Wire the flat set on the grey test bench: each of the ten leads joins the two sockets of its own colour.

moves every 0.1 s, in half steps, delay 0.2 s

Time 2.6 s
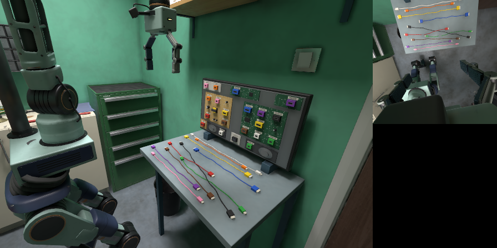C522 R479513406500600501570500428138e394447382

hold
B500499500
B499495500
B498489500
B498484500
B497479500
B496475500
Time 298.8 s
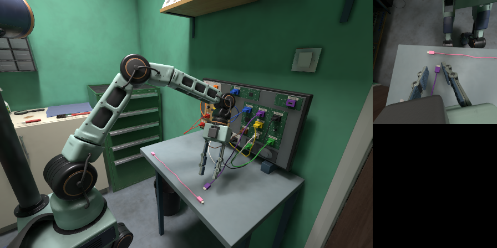C522 R524603386480589459418508556033e458511393

R503522499513518488500
R504524501510514491500
R504526501508510495500
R503524503
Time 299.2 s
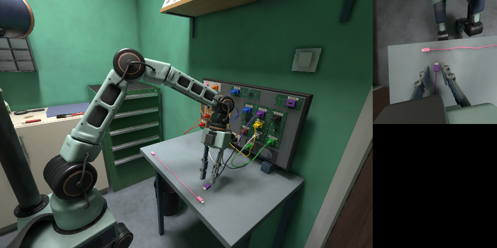C522 R524609386484594471428509568033e456509390

R503522503501500498500
hold
hold
R500500500
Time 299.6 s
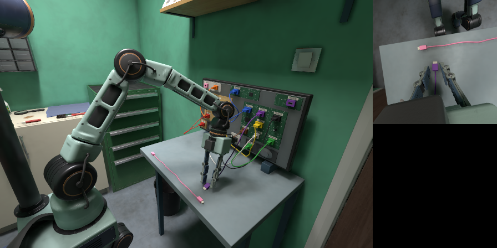C522 R525614387485596474430508571033e457509390

R500500500500500500467
R500500500
hold
hold
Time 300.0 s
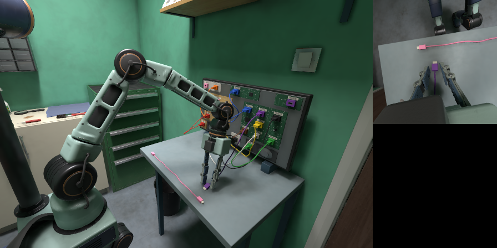C522 R525614387486596474430509571026e457509390

hold
hold
hold
hold
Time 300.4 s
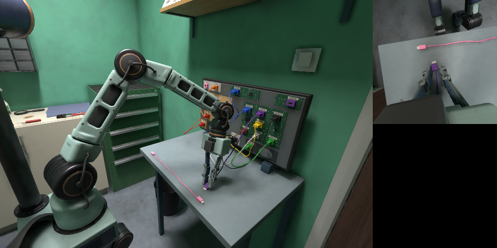C522 R525614387486596474430509571017e457509390

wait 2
R498480495500494500500
R497458492498488499500
R505446491497478497500
R515450495495468496500
R521454495493464497500
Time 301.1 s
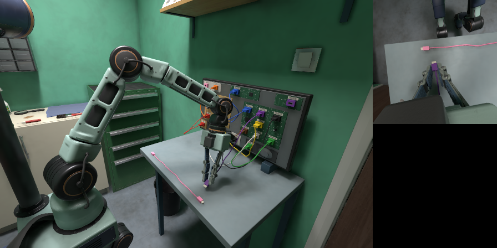C522 R525606385490595472423510563017e453506388

R524456498493464497500
R526462499493464497500
R526466499495464496500
R528468500495464496500
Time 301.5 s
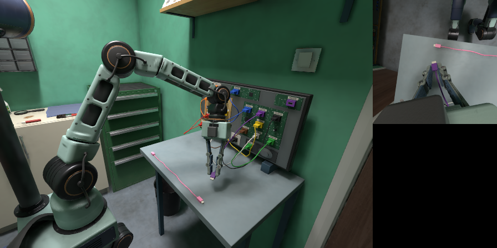C522 R530597385500594466409515540017e450504385

R530470501493466495500
R529472502493466495500
R527474502495464496500
R527474502495464496500
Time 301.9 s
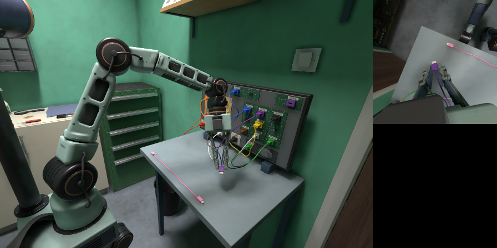C522 R536590385513592463403519514017e447502383

R529474502493464495500
R528476504493464495500
R526476504495464496500
R527476502495464496500
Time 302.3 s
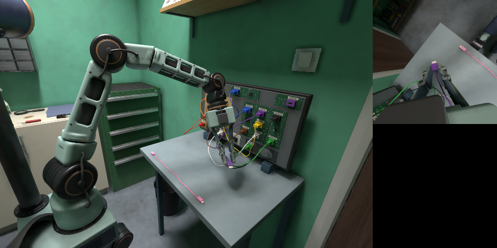C522 R542585385526590464403522485017e445500380

R529476502493466495500
R528478504493466495500
R526478504495464496500
R526476504496464494500
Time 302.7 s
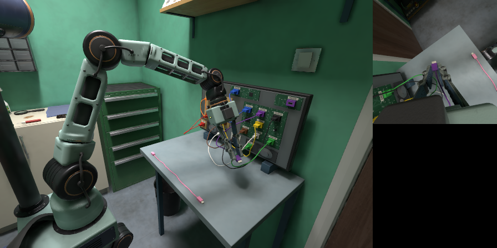C522 R548579386537587468412523459017e443498377

R526476504496464494500
R528478506493464495500
R528478504493464495500
R528478504495464496500
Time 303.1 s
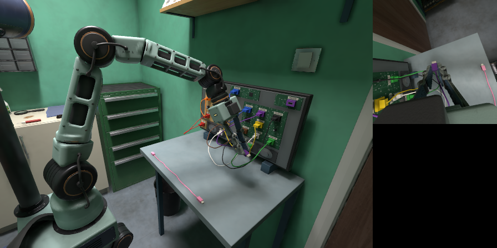C522 R554574387548585477427524436017e441496372

R526476504495464496500
R526476505496466494500
R526476505494466493500
R526474505493464495500
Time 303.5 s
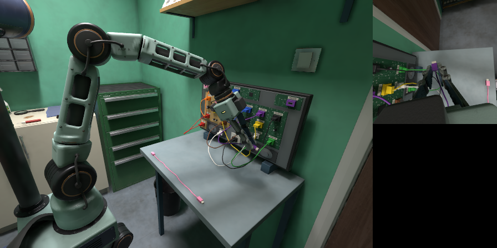C522 R560569388556582487448523418017e440495368

R526474505495464496500
R526472505495464496500
R526472505495464496500
R528472506494464493500
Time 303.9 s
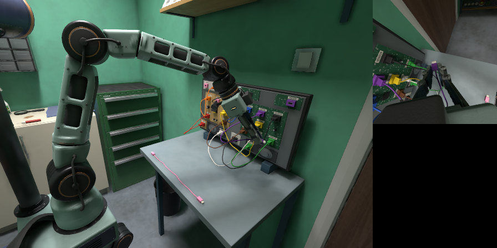C522 R566563389561580499472520406017e441495365

R528472506494464493500
R525470507495464496500
R525468507495464496500
R526468510496462494500
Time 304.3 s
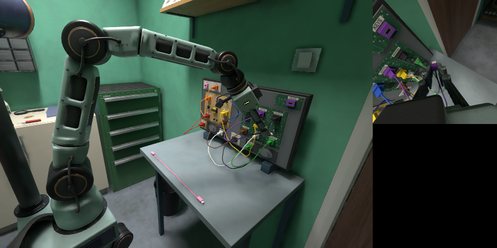C522 R572557390562578512499516401017e443495363

R526466510494462493500
R527464508494464493500
R524462509496464494500
R524460509496464494500
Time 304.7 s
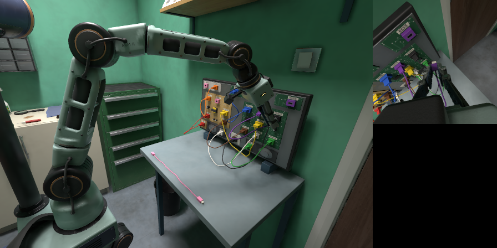C522 R577549392560576526527511404017e449497361

R526458510496464494500
R527458512495466496500
R527458512495470496500
R523464513498480495500
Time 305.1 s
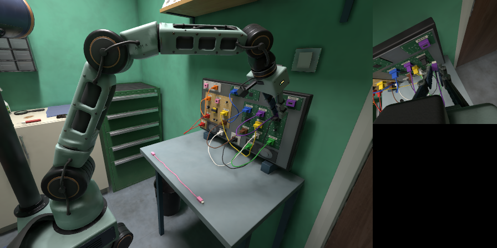C522 R583540395553575538552506415017e459501359

R518472513500490496500
R510482508
R506494502500500500500
hold
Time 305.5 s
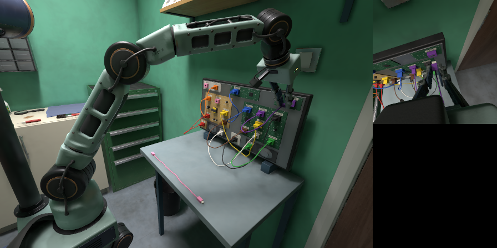C522 R587534397551575542560504420017e467505359

hold
hold
hold
hold
hold
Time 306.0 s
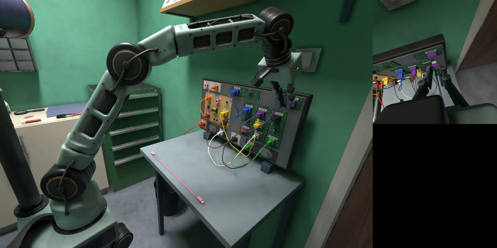C522 R587534397551575542560504420017e467506359

hold
R505502504
R512502509500498500500
R515502512
R514500509
R514500509
R512500509
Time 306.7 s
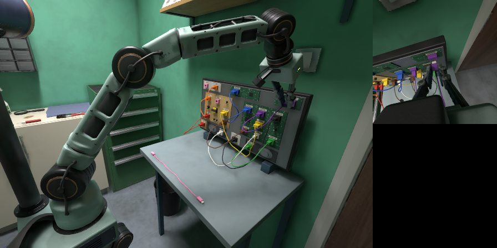C522 R589534399551575542561504421017e471508360

R507502505
hold
R505502504
hold
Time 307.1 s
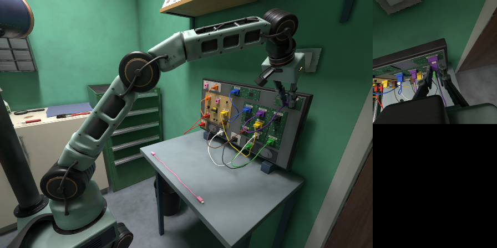C522 R591534400551575542561504421017e473510361

hold
R510502508
R515500512
R520502514
R525502518
hold
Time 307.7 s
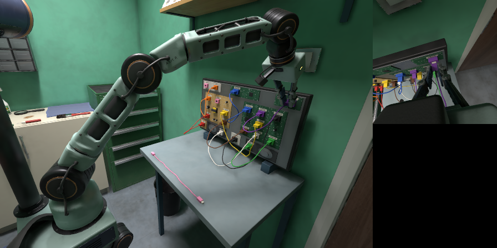C522 R591534400549576542561504421017e476512361

R515502512504500495500
R510502508
R503502503
R500502500
